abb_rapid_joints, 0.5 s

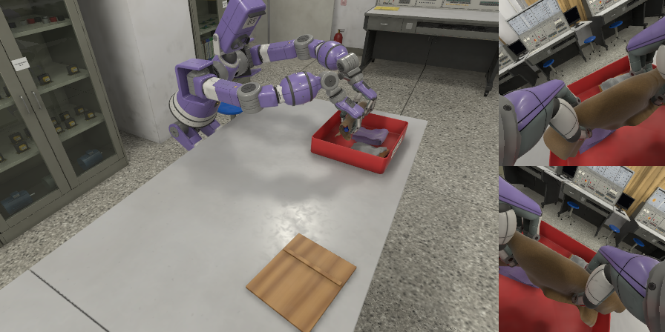R joints 128 17 -77 56 66 -69 43, 744 -62 910, -1 14 -99, 100 0 -1, 13, tips 14 21 125, 20 52 126, 4 46 125, -12 54 121. L joints 141 17 -108 54 91 -54 44, 749 71 909, 0 -14 -99, -100 0 0, 13, tips 14 -21 125, 25 -52 126, 4 -46 125, -12 -47 121. Torso joints 263. Base. Camera 1008 -1211 1543, -45 68 -59, 85 53 -4
T_ROB_R: MoveAbsJ [127.7,16.9,-76.7,56.0,65.5,-69.0,42.7], vmax, fine, tool0;
T_ROB_R: g_MoveTo 12.7;
T_ROB_R: Set_thumb [13.8,21.1,124.5];
T_ROB_R: Set_index [19.5,51.7,125.9];
T_ROB_R: Set_middle [4.1,45.8,125.2];
T_ROB_R: Set_ring [-12.4,54.2,120.8];
T_ROB_L: MoveAbsJ [141.4,16.6,-107.8,54.2,91.3,-54.3,44.0], vmax, fine, tool0;
T_ROB_L: g_MoveTo 13.2;
T_ROB_L: Set_thumb [14.1,-20.7,124.8];
T_ROB_L: Set_index [25.1,-51.9,126.2];
T_ROB_L: Set_middle [4.4,-45.9,125.4];
T_ROB_L: Set_ring [-12.4,-47.1,121.4];
Set_torso [262.8];
Set_base [0.0,0.0,0.0];

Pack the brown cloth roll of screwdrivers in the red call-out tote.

T_ROB_R: MoveAbsJ [124.2,18.0,-77.5,58.5,64.5,-68.4,44.6], vmax, fine, tool0;
T_ROB_R: g_MoveTo 0.0;
T_ROB_R: Set_thumb [16.5,43.7,119.6];
T_ROB_R: Set_index [19.6,37.0,120.4];
T_ROB_R: Set_middle [4.6,41.8,123.0];
T_ROB_R: Set_ring [-12.4,54.0,120.8];
T_ROB_L: MoveAbsJ [139.3,17.2,-110.5,56.4,92.0,-52.3,45.5], vmax, fine, tool0;
T_ROB_L: g_MoveTo 0.2;
T_ROB_L: Set_thumb [16.7,-42.5,120.0];
T_ROB_L: Set_index [20.1,-38.0,121.0];
T_ROB_L: Set_middle [4.7,-42.4,123.5];
T_ROB_L: Set_ring [-12.3,-47.2,121.1];
Set_base [0.0,-0.2,0.0];
